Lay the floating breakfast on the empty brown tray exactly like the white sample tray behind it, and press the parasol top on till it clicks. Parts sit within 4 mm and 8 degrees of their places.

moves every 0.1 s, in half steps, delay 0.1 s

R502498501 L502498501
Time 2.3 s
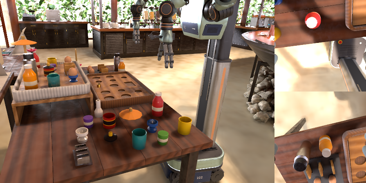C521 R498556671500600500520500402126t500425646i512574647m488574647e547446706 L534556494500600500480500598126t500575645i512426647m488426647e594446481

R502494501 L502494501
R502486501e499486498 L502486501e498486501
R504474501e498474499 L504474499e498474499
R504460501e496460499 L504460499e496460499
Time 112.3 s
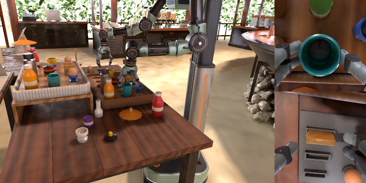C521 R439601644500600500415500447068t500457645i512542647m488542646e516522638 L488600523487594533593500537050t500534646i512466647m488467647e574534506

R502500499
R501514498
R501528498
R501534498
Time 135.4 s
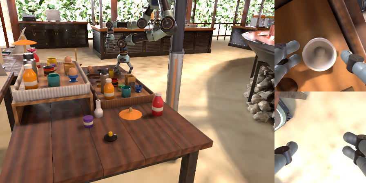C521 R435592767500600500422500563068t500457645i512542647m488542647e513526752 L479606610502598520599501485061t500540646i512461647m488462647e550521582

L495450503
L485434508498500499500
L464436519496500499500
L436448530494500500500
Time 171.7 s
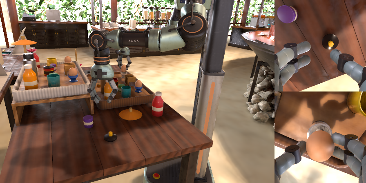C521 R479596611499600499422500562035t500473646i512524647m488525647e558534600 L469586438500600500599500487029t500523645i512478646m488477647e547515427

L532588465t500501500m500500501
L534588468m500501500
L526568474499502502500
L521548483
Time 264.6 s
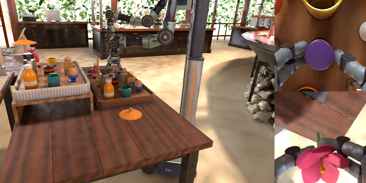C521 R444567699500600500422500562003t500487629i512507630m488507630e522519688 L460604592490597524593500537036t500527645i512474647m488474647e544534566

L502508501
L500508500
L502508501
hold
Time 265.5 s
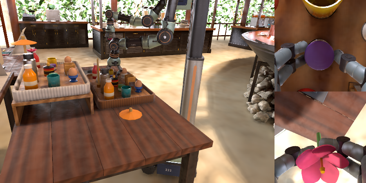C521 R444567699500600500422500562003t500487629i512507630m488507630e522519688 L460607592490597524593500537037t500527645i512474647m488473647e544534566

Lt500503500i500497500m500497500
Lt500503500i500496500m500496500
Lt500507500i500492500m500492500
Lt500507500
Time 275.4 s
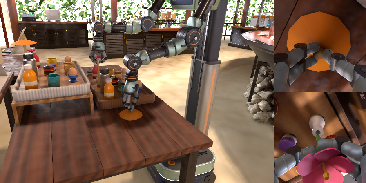C521 R437583583494600507401494514000t500488628i512505630m488505630e514520611 L496614484500600500561500579005t500512645i512491647m488489646e566528510

Rt500501500
Ri500499500m500499500
R501498502t500501500
hold
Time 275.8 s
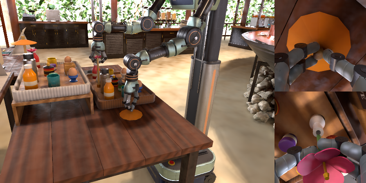C521 R437583583495600507401494514000t500489629i512504630m488504630e514520611 L496614484500600500561500579005t500512645i512491647m488489646e566528510

Rt500501500i500499500
Rm500499500
hold
Rt500501500i500499500
R504500501498500501500
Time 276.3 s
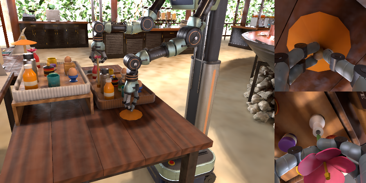C521 R437583583495600507401494514000t500490629i512504630m488504630e514520611 L496614484500600500561500579005t500512645i512491647m488489646e566528510

R504500501495500503500m500499500
R504500501493500504500i500499500
R504498499493498504500t500501500
R504500499493498504500
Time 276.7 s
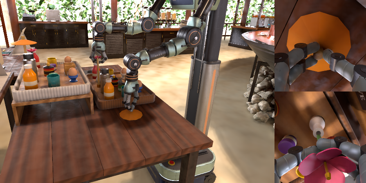C521 R437584583493600503401492515000t500490629i512503630m488503630e515522612 L496614484500600500561500579005t500512645i512491647m488489646e566528510

R504500501493500504500i500499500
R502502501493500504500m500499500
R502506501
R502510501t500501500
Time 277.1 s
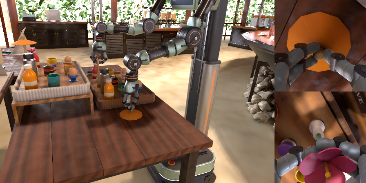C521 R438584583490599498402490514000t500491629i512503630m488503630e517523614 L496614484500600500561500579005t500512645i512491647m488489646e566528510

R504510501i500499499
R502510501
R501510502m500499499
R501510502
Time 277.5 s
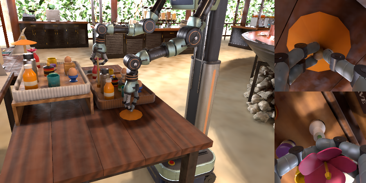C521 R438587583490599498402490514000t500491629i512503630m488503630e517524614 L496614484500600500561500579005t500512645i512491647m488489646e566528510

R502510501i500499500
R504510501
R502508501m500499500
R502508501
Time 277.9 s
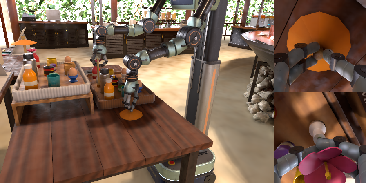C521 R438589583490599498402490514000t500491629i512503630m488503630e517523614 L496614484500600500561500579005t500512645i512491647m488489646e566528510

R502508501
R502510501
R502510501t500501499
R502510501
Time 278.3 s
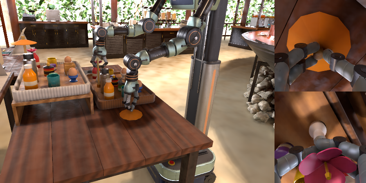C521 R438592583490599498402490514000t500491629i512502630m488502630e517523614 L496614484500600500561500579005t500512645i512491647m488489646e566528510

R502510501
R501508502
R501508502t500501500
R502506501
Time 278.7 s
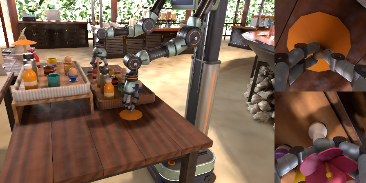C521 R438594583490599498402490514000t500491629i512502630m488502630e516523614 L496614484500600500561500579005t500512645i512491647m488489646e566528510

hold
R502498501
hold
Ri500499500
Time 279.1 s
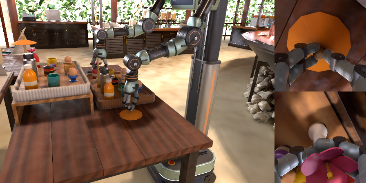C521 R438595583490599498402490514000t500492629i512502630m488502630e516523614 L496614484500600500561500579005t500512645i512491647m488489646e566528510

R502498501i500500499
Ri500501500m500501500 L502494501
Rt500495505i500509506m500509506 L500476500
Rt500477514i500526514m500526514 L496452499
Rt500467516i500534514m500535514 L485422494
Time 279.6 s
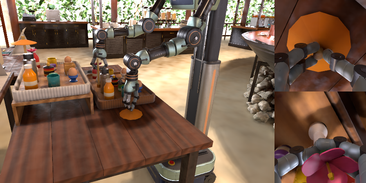C521 R438595583490599498402490514000t500491630i512504631m488504631e516523614 L496612484500600500561500579005t500512645i512491647m488489646e566528511

Rt500470511i500529509m500529509 L474402491
Ri500521504m500521504 L462392486
L457394484
Rt500498499 L451396483500502500500
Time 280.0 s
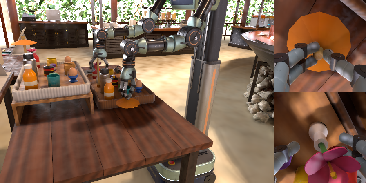C521 R438595583490599498402490514063t500458646i512538646m488538646e516523614 L491595482500600500561500579005t500512645i512491647m488489646e565527510

Rt500499499 L448398480
L446398479
L444398478501502498500
L442402478
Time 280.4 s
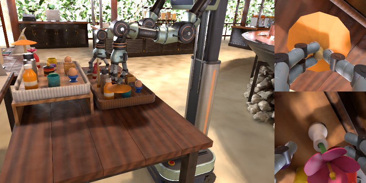C521 R438595583490599498402490514071t500456645i512543646m488543647e516523614 L481576478499600500562500578005t500512645i512491647m488489646e555521506

R502494501 L440404477
R502474501 L444416478
R504450501 L449430480
R504420501 L468464487
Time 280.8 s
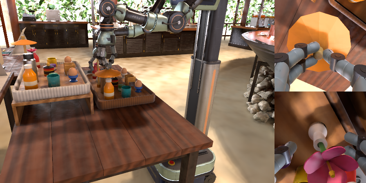C521 R437593583490599498402490514071t500455645i512544646m488544647e517523614 L467555473500600500563499578005t500512645i512491647m488489646e541509501

R504400501 L483490493499502502500
R502408501
R502430501
R502462501
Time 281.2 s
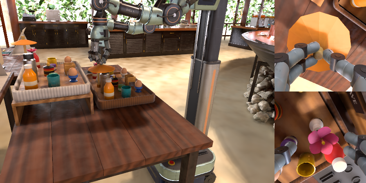C521 R438576583489599498402490514071t500455645i512544646m488544647e518524614 L462551471500600500563500577005t500512645i512491647m488489646e537503499

hold
hold
L502498501
hold
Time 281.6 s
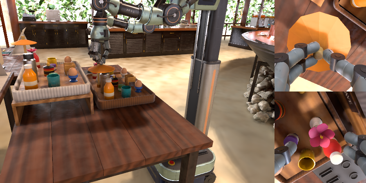C521 R438571583490599498402490514071t500455645i512544646m488544647e517523614 L462551471500600500563500577005t500512645i512491647m488489646e537503499

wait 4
L503498503
hold
hold
L504496501 B499500497
B496499487
B493498472
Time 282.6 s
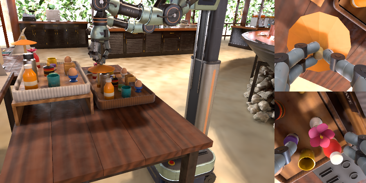C521 R438571583490599498402490515071t500455645i512544646m488544647e517523614 L462551471500600500564500577005t500512645i512491647m488489646e537503499

B488497456
B485496444
B482495433
B480495426
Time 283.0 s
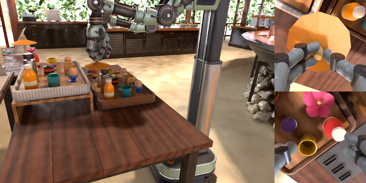C521 R441571598490599499403490523071t500455645i512544646m488544647e525523624 L456552484500600501570500571005t500512645i512491647m488489646e532503508

B479495422
B479495423
B480495426
B482496433
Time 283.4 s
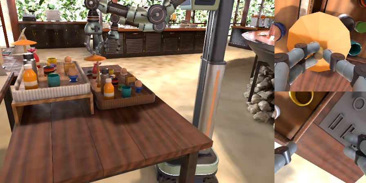C521 R457571639490599501411490545071t500455645i512544646m488544647e543523643 L444551526500600500585500553005t500512645i512491647m488489646e524503528

B485497442
B488497454
B491497467
L501500496 B496499483
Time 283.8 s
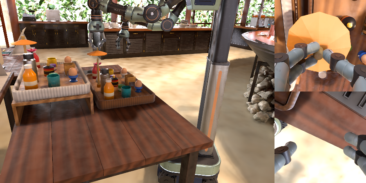C521 R474571665490599503420490559071t500455645i512544646m488544647e558523654 L443551555500600500593500538005t500512645i512491647m488489646e521503543

hold
hold
hold
hold
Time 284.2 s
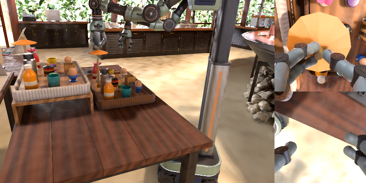C521 R477571669490599503422490562071t500455645i512544646m488544647e561523655 L442551560500600500594500535005t500512645i512491647m488489646e521503546

hold
hold
hold
hold
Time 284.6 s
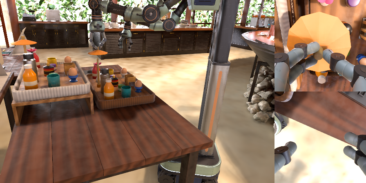C521 R477571668490599504422490562071t500455645i512544646m488544647e561523655 L443551559500600500594500535005t500512645i512491647m488489646e521503546

hold
hold
L504500493500498500500
L506504485
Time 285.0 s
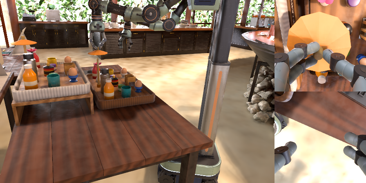C521 R477571668490599504422490562071t500455645i512544646m488544647e561523655 L442551559500600500594500535005t500512645i512491647m488489646e521503546

L504518485500498500500
L502528492
L502522499
hold
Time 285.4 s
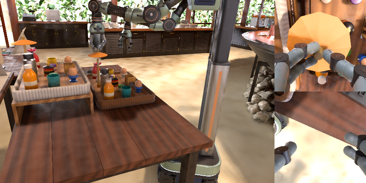C521 R477571668490599504422490562071t500455645i512544646m488544647e561523655 L443555557500600500593500536005t500512645i512491647m488489646e521504545

L504498501
hold
hold
hold
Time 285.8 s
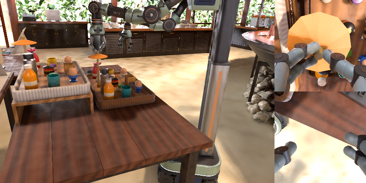C521 R477571668490599504422490562071t500455645i512544646m488544647e561523655 L443556557500600500593500536005t500512645i512491647m488489646e522504545

L502500501499500502500
L499502502499504504500
L501506502
L501506502
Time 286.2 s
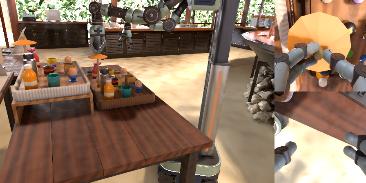C521 R477571668490599504422490562071t500455645i512544646m488544647e561523655 L442557557499600500594501535005t500512645i512491647m488489646e522505545

L504508501
L502508499
L504508499
L504508499
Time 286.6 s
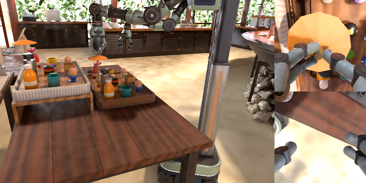C521 R477571668490599504422490562071t500455645i512544646m488544647e561523655 L442559557499600500594501535005t500512645i512491647m488489646e522505545

hold
L502502501
hold
hold
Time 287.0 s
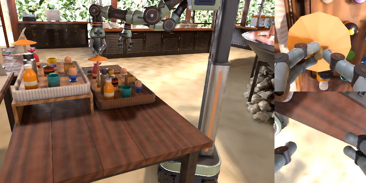C521 R477571668490599504422490562071t500455645i512544646m488544647e561523655 L442560557499600500594501535005t500512645i512491647m488489646e522505545

hold
L504502499
L504504499
L504508499
L502512499
L502514499
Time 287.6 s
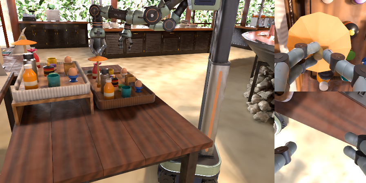C521 R477571668490599503422490562071t500455645i512544646m488544647e561523655 L442560558498600500594502535004t500511645i512491647m488489646e522505545

L504518499
L505520497i500505498
L505520497
L505522497
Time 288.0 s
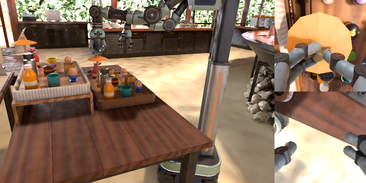C521 R477571668490599503422490562071t500455645i512544646m488544647e561523655 L442561558498600500594502535003t500511645i512493646m488489646e522504545

L507526498
L507530498
L507532498
L509532496
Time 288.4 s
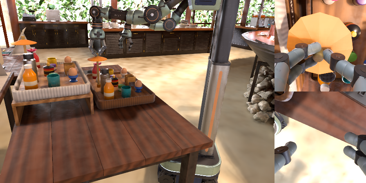C521 R478571668490599503422490562071t500455645i512544646m488544647e561523655 L441562558497600500594503535004t500512645i512493645m488489645e522504545

hold
L497502497500500500500
hold
hold
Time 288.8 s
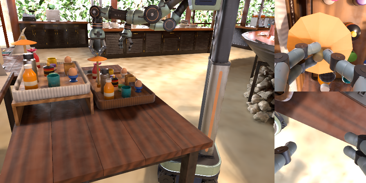C521 R477571668490599503422490562071t500455645i512544646m488544647e561523655 L441562558496600500594503535004t500511645i512493646m488489646e521504545

Li500506498
hold
hold
hold
